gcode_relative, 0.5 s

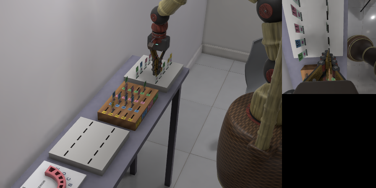R 616 -47 96, 0 -1 -100, -96 -29 0, 0. Base. Camera -365 1246 1083, 52 -63 -57, -76 -65 3

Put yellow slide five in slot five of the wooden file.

G91 G1 X-0.5 Y0.1 Z70.6
